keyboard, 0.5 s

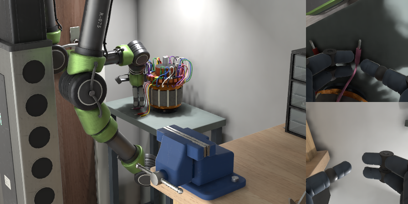R 192 673 1459, 77 0 64, -64 -1 77, 14, tips 0 -16 130, 12 15 131, -12 15 131. L -67 662 1914, 2 99 -10, -14 11 98, 9, tips 0 13 129, 12 -13 131, -12 -13 131. Base. Camera 672, 0 32 95, 100 1 0

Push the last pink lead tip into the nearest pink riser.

L> f5 x2 thumb 0 -2 0 index 0 2 -1 middle 0 2 0
